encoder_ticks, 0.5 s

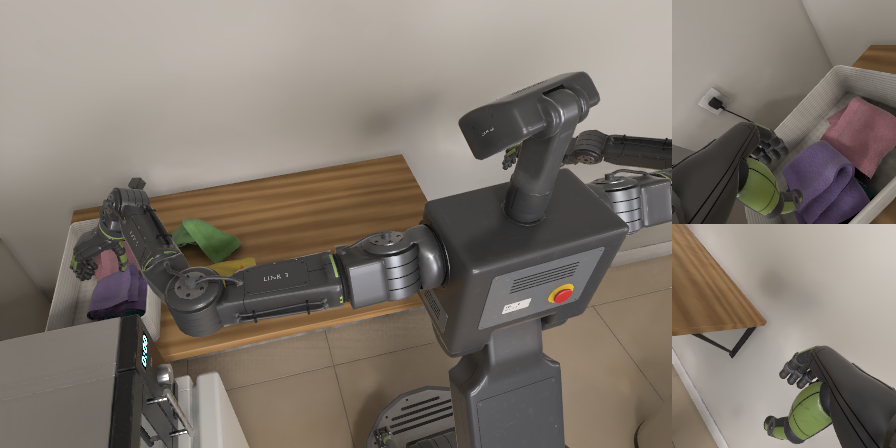R joints 56 93 -73 129 54 -27 33, 418 -313 1000, 24 9 -97, 90 36 26, 53, tips 15 13 125, 21 80 125, 4 80 125, -12 81 121, -27 83 110. L joints 65 87 -63 70 53 -71 60, 389 750 1043, -2 5 -100, -29 -96 -5, 49, tips 16 -16 124, 21 -80 126, 4 -81 125, -13 -81 122, -28 -83 109. Torso joints 477. Base. Camera -444 442 1863, 68 -19 -71, -29 -95 -3
2680,3111,1220,3512,2659,1742,2427,53,15,13,125,21,80,125,4,80,125,-12,81,121,-27,83,110,2783,3041,1332,2843,2655,1239,2735,49,16,-16,124,21,-80,126,4,-81,125,-13,-81,122,-28,-83,109,477,0,0,2048

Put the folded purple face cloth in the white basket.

2680,3110,1220,3512,2659,1742,2427,52,15,13,125,21,81,125,4,80,126,-12,81,121,-28,83,109,2776,3048,1338,2838,2712,1318,2543,52,15,-13,124,21,-80,126,4,-81,125,-13,-81,122,-28,-83,109,477,0,0,2048
